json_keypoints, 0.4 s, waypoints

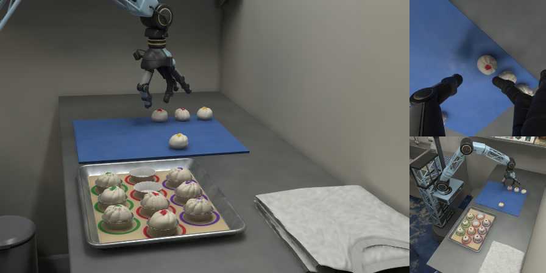R 699 343 97, 2 1 -100, 82 58 2, 63, tips 0 -45 176, 30 125 157, 0 42 178, -30 125 157. Base. Camera 367 -1397 523, 26 92 -30, 96 -27 3
{"arm": {"points": [696.6, 341.6, 216.8, 664.9, 319.1, 95.9, 732.8, 367.2, 97.7], "thumb": [0.0, -44.6, 175.6], "index": [30.3, 124.5, 157.0], "middle": [0.0, 41.9, 177.8], "ring": [-30.3, 125.0, 156.7]}, "base": [0.0, 0.0, 0.000]}

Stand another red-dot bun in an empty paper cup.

{"arm": {"points": [708.4, 370.7, 208.7, 676.9, 348.8, 87.5, 745.6, 397.1, 90.1], "thumb": [0.0, -45.0, 175.6], "index": [30.3, 123.9, 157.7], "middle": [0.0, 42.3, 177.8], "ring": [-30.3, 124.8, 156.7]}, "base": [-0.7, 0.0, 0.000]}
